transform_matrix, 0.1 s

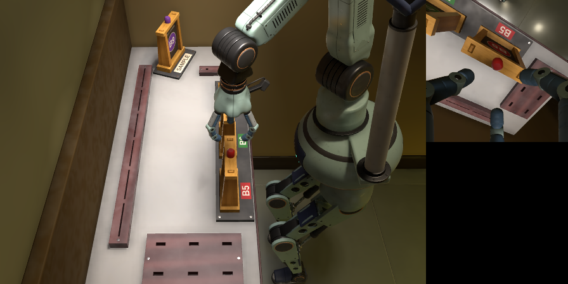R 294 196 277, 1 0 -100, 0 100 0, 61, tips 0 -39 147, 33 19 146, -33 19 147. Base. Camera 336 952 1095, 0 -66 -75, -100 0 -1
matrix: -1.000 -0.002 0.006 0.294 -0.002 1.000 -0.003 0.196 -0.006 -0.003 -1.000 0.277; gripper: 0.061; thumb: 0.000 -0.039 0.147; index: 0.033 0.019 0.146; middle: -0.033 0.019 0.147
base: 0.000 0.000 0.000

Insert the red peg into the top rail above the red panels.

matrix: -1.000 -0.001 0.000 0.294 -0.001 1.000 0.003 0.196 0.000 0.003 -1.000 0.279; index: 0.034 0.019 0.146
